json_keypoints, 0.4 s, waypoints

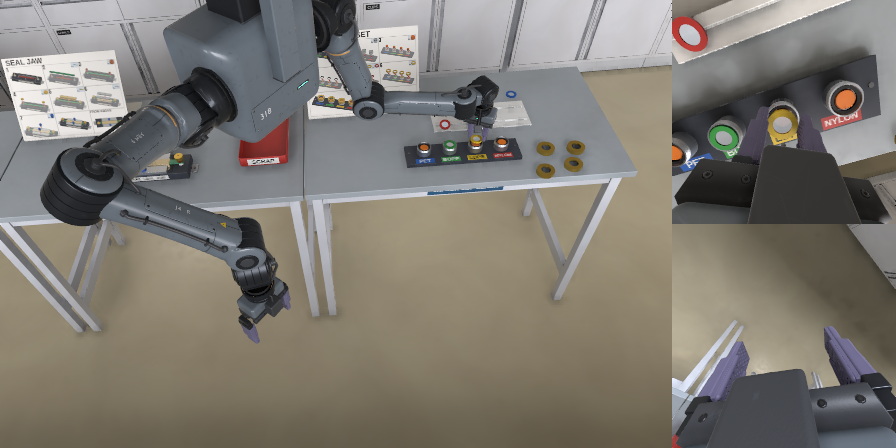R 323 -382 234, 0 0 -100, 0 -100 0, 94. L 340 606 74, -4 18 -98, 98 20 0, 37. Base. Camera 851 -708 1265, -43 47 -77, 79 61 -6
{"right": {"points": [322.5, -381.8, 354.1, 322.5, -324.8, 234.1, 322.6, -438.8, 234.1]}, "left": {"points": [345.1, 585.1, 192.4, 368.3, 611.9, 74.3, 312.5, 600.7, 74.5]}, "base": [0.0, 0.0, 0.000]}

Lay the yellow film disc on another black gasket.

{"right": {"points": [322.3, -381.8, 354.0, 322.3, -324.7, 234.0, 322.3, -438.7, 234.0]}, "left": {"points": [345.5, 584.9, 187.5, 366.7, 611.1, 69.4, 315.6, 601.0, 69.5]}, "base": [0.1, 0.1, 0.000]}
